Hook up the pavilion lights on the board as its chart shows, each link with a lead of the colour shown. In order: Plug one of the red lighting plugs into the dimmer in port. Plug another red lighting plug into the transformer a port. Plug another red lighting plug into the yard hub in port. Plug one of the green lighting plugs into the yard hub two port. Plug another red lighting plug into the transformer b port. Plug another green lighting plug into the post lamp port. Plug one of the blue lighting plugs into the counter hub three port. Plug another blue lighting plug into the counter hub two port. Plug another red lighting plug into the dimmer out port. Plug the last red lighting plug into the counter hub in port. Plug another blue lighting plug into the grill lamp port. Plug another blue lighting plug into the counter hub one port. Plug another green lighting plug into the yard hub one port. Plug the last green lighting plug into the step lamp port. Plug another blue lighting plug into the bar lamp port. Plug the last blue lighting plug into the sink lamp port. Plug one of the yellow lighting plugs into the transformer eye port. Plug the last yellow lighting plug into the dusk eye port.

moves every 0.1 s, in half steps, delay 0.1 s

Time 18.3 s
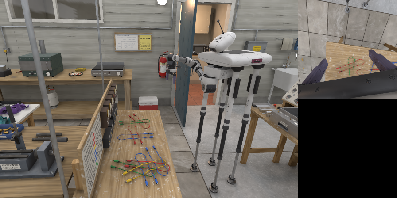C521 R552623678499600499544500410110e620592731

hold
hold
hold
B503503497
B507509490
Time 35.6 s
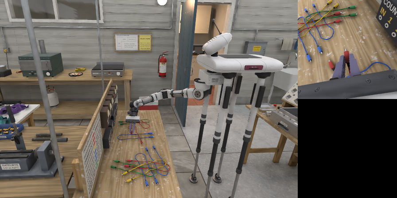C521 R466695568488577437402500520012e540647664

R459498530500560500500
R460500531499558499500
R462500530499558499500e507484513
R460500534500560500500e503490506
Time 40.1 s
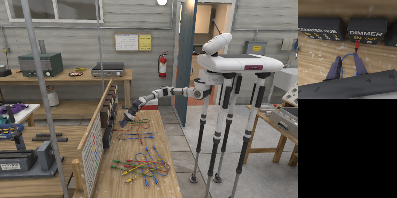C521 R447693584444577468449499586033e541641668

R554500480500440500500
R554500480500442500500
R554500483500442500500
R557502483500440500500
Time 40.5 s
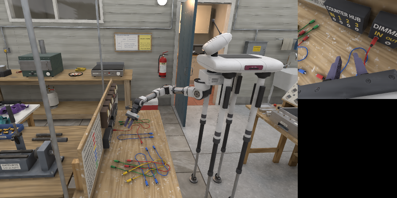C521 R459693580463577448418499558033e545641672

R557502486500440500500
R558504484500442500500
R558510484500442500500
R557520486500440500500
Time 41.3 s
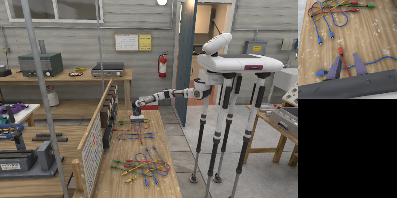C521 R482702575513576437402500480033e544651667

R520522497500480500500
hold
hold
hold
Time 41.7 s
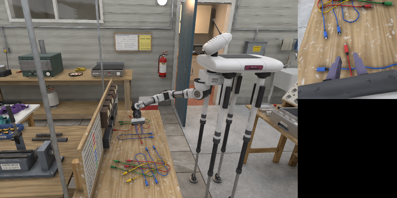C521 R484705574518576438404500472033e544653666

R506512486
R511526469
R518540453501498499500
R518544453
R515544462
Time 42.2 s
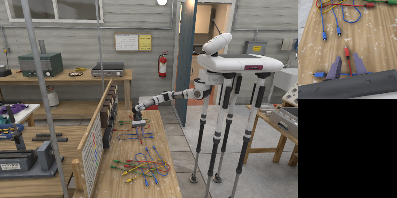C521 R487711567519576439404501471033e542656662

R507538479
R503528492
R501518499
hold
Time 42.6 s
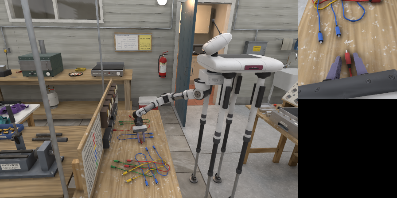C521 R489718563519576438404501471032e542659660

hold
hold
R500504500501500501468
hold
hold
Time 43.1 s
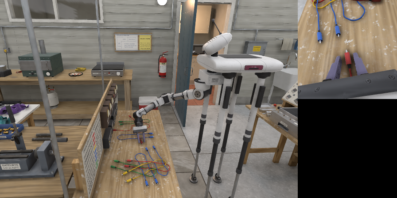C521 R489718563518577438404500471032e542659660

hold
R499504501500500500500
hold
hold
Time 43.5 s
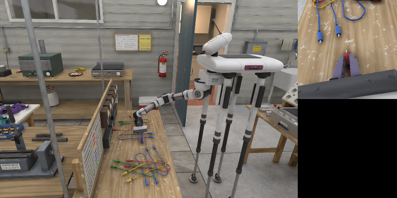C521 R489718563519576438404500471013e542659660

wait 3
R497476500
R494446503500504500500
R486416514500514500500
R477404526500524500500
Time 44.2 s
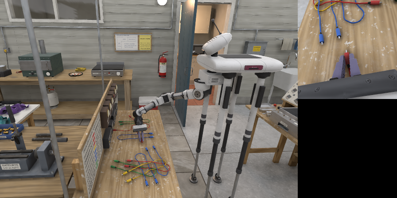C521 R488711564517577438404500473013e542655663

R469398534500532500500
R468400535499534499500
R466400537499534499500e517454534
R466400537499536499500
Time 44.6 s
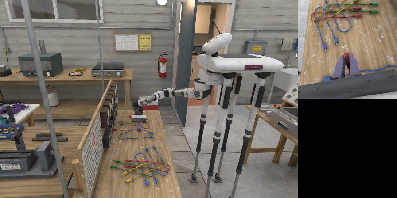C521 R482690571503577436400500495013e545644671

R463404540500538500500
R459410544500542500500
R452428554500548500500
R445448561500554500500
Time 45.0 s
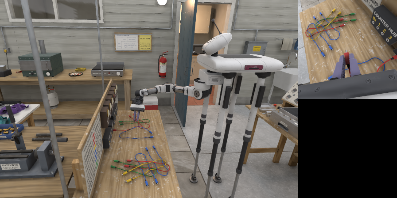C521 R473671579485577438403500524013e549632677

R444474565499558499500
R444490565499558499500
R444500568500560500500
R444504568500560500500
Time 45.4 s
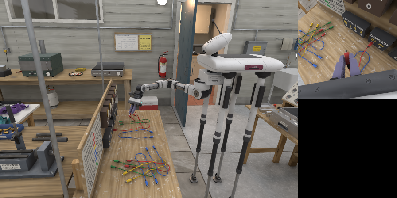C521 R461666593461577449421501561013e553624681

R445518569500558500500e507478504
R446538568500558500500e500496500
R452564559500552500500
R458582551500544500500
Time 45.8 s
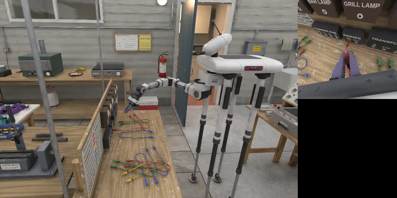C521 R450671607444577469453500588013e553622681

R460598545500540500500
R456598541500536500500
R453594538500534500500
R453588535501530499500
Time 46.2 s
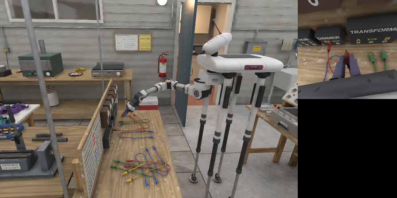C521 R441690616437577486478500598013e549633677

R459570527501524499500
R468552518500518500500
R484528510500510500500
hold
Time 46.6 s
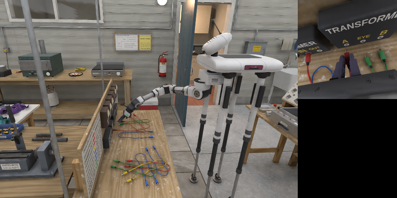C521 R433703622436577496494500600013e545640672

R500502500
hold
hold
R492500497
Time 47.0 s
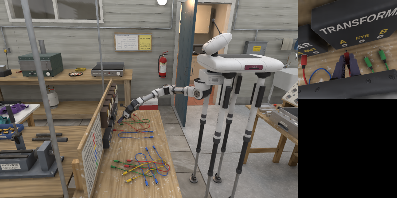C521 R433704622436577497495500600013e544640671

R483502497
R479502496
R480502497
R482500499
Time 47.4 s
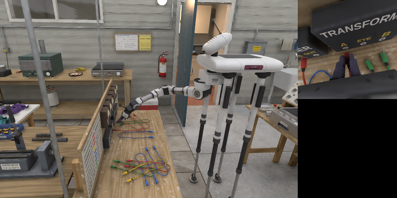C521 R430704621436577497495500600013e542640669

R482502499
R476502499
R473504499
R476504499500500503500
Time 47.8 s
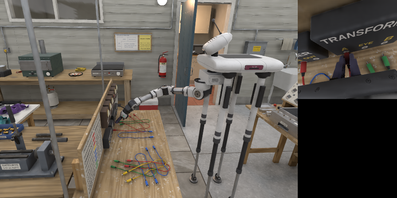C521 R427704621437578497495500600013e540640666

hold
hold
R486500500
R494498500
R503498500
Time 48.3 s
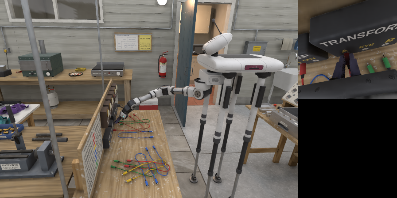C521 R427704621437578497495500600013e540640666

R503496500
hold
hold
R500498500500500500519
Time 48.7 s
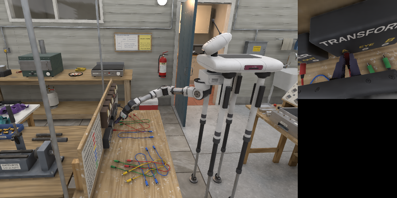C521 R427704621436577497495500600013e540641667

R499500499
R497500500
R500496500
R513478501
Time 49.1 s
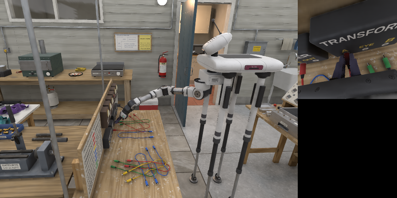C521 R427704621436577497495500600027e540641667

R531458508500504500500
R551448528500516500500e535470544
R565452548500530500500e544470549
R567470569500542500500e545484545
